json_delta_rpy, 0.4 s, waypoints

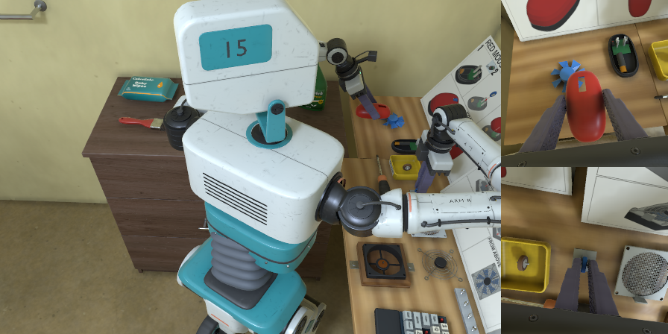R 404 -307 38, 0 0 -100, -85 -52 0, 13. L 608 -67 83, 31 -49 -82, -85 -52 -1, 59. Base. Camera -521 -368 969, 56 40 -72, 56 -83 -2

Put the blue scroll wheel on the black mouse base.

{"right": {"position": {"x": 0.2, "y": 0.1, "z": 3.7}, "grip": 0.00}, "left": {"position": {"x": 0.1, "y": 0.1, "z": 0.2}, "grip": 0.38}}
